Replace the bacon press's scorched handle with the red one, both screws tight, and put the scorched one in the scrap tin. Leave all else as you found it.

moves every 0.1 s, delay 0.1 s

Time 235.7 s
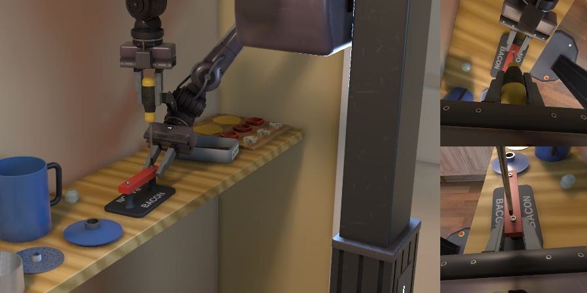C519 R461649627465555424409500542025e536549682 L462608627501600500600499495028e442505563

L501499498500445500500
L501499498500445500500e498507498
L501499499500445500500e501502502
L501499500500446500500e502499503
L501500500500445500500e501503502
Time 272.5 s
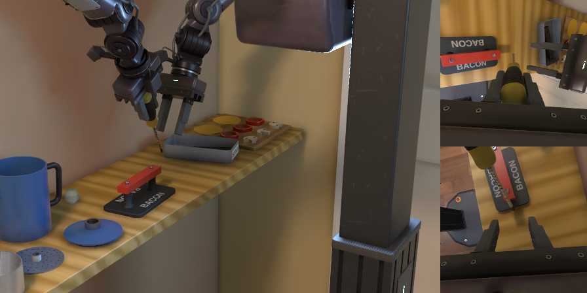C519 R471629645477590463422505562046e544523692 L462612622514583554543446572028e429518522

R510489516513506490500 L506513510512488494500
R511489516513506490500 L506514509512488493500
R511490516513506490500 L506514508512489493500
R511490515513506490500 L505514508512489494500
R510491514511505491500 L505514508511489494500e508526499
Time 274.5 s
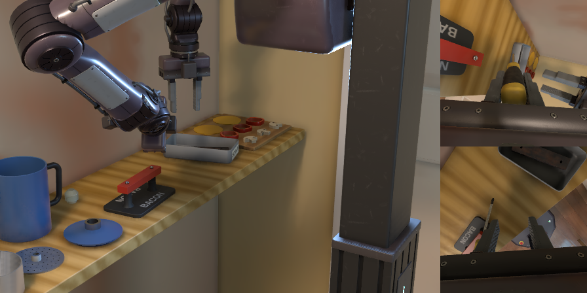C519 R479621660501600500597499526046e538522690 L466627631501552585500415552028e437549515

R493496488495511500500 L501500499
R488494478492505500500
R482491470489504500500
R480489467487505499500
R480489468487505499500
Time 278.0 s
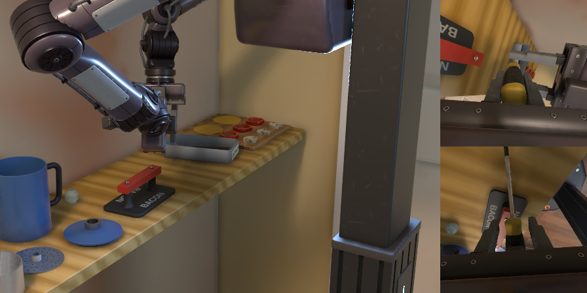C519 R466633636500596473600499498046e527534683 L466628631501552585500415552028e437549515

hold
R501500499500500500464
hold
hold
R501499500
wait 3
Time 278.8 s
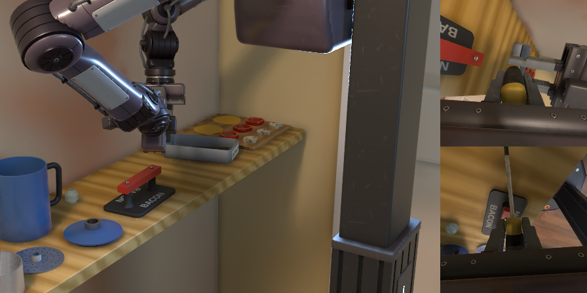C519 R466633636500596473600499498026e527534683 L466628631501552585500415552028e437549515

hold
hold
L501499499500500500516
hold
hold
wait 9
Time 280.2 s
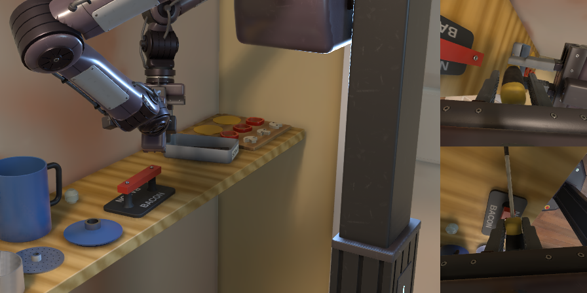C519 R466633636500596473600499498026e527534683 L466627631501552585500415552044e437549515

L501500500
L501500501
hold
L501499499
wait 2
R501500501 L501496495
R501502503 L501493490
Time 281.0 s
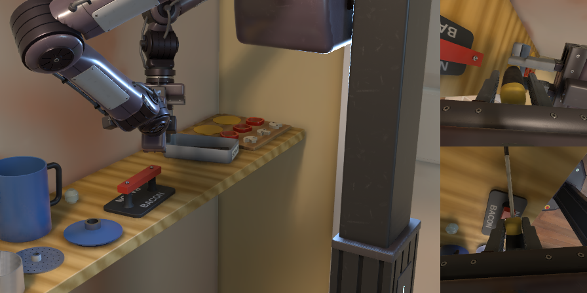C519 R466633636500596473600499498026e527534683 L466628632501552585500415552044e437549515

R502503506 L500489482
R502504509501498501500 L500484475
R504503511502495502500 L501479470
R506502512504492502500 L501477467e500479468
R508503513506489503500 L501476467e502477467
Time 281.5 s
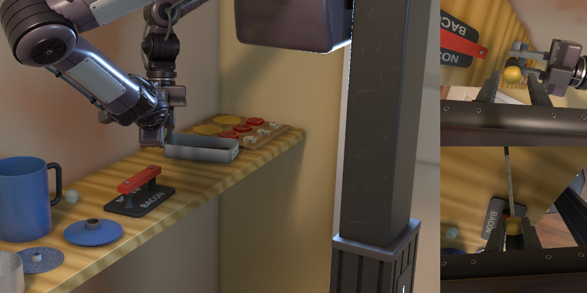C519 R466635640500597474600500502026e528534684 L466621621501552585500415552044e437543504

R510504514507486503500 L500477471
R511505515507485504500 L500483479
R510507515508485504500 L501489487
R510509514508485504500 L502495494
R509509514508485504500
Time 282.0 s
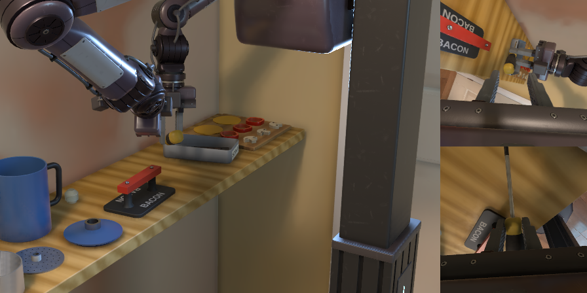C519 R471638648499599486596505527026e530532685 L466610607501552585500415552044e439534489

R508510513507484504500
R508511512507484504500e499497500
R508512511508485504500
R506512509508485504500
R505514508508485503500
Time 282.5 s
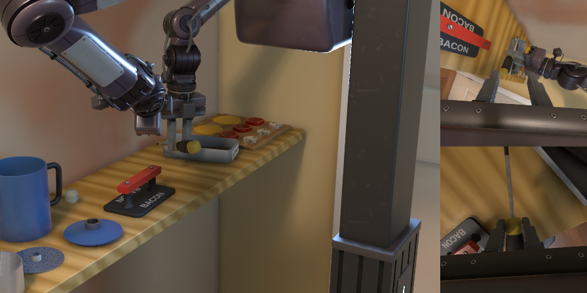C519 R475644656493600500583506555026e531531686 L466610607501552585500415552044e440534488

R504514507508485504500
R503514505507485504500
R502513503506487503500
R501510502505490503500
R502506501503494502500
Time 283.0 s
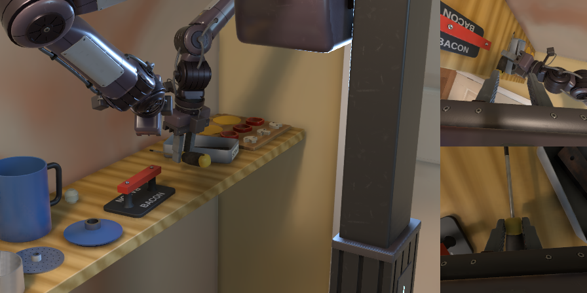C519 R476652659486598510564501577026e531533686 L466610607501552585500415552044e440534488

R501502500502497501500
R501500500
hold
hold
R501502500
R501506500
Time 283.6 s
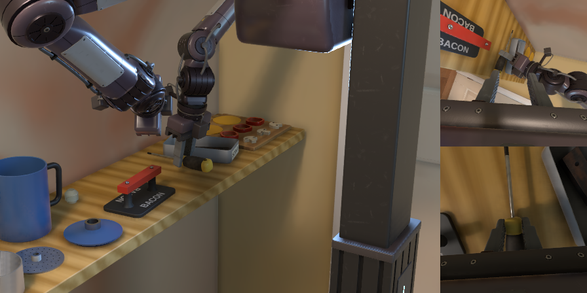C519 R476654659483598513559500581026e531534685 L466610607501552585500415552044e440534488

R501509499
R501509499
R501507499499500500500
R501503500499500500518
hold
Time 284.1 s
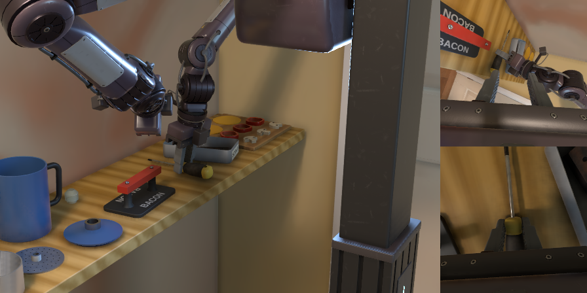C519 R477659659483598512559500580026e530536684 L466610607501552585500415552044e440534488

R501500500
hold
hold
hold
hold
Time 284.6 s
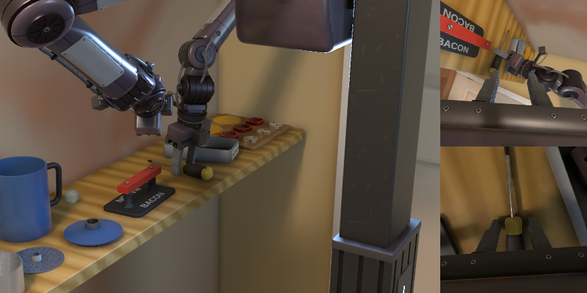C519 R477659659483598512559500580044e530536684 L466610607501552585500415552044e440534488

hold
R501494500
R502488499
R503478498
R507470497
R514463494e511479509
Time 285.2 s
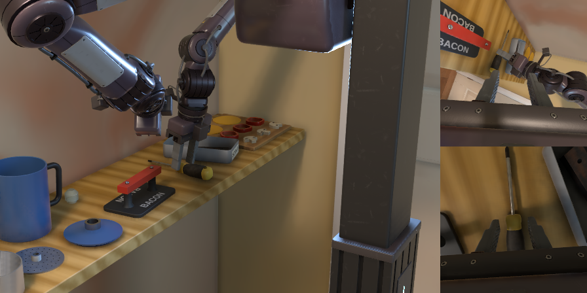C519 R477654659483598512559500580044e531534686 L466610607501552585500415552044e440534488

R521461489
R527463487
R530469486
R525478488
R517487492
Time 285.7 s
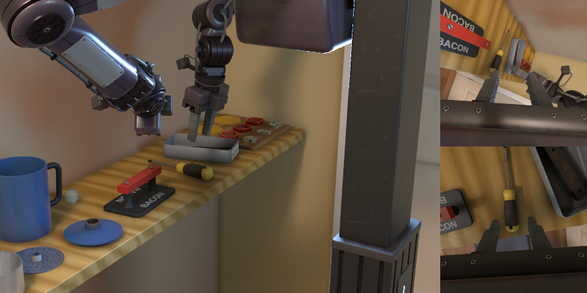C519 R488635654483598512559501580044e542523691 L466610607501552585500415552044e440534488

R509494496
hold
hold
hold
R501500499
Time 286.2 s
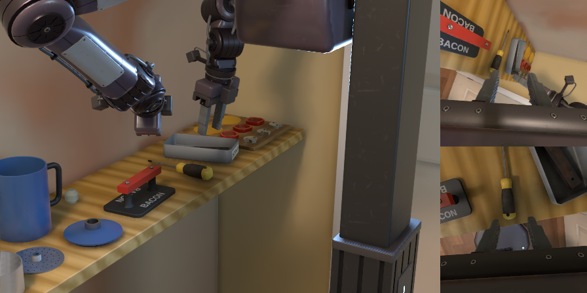C519 R493631652483598512559500580044e545522692 L466610607501552585500415552044e440534488

hold
hold
hold
hold
hold
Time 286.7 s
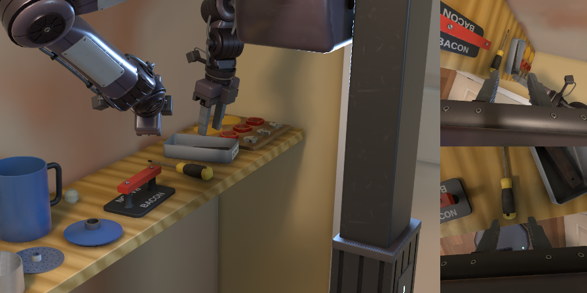C519 R493631652483598512559500580044e545522692 L466610607501552585500415552044e440534488

hold
hold
hold
hold
hold
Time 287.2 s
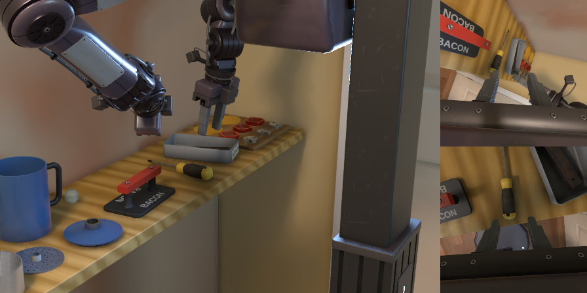C519 R493631652483598512559500580044e545522692 L466610607501552585500415552044e440534488

done
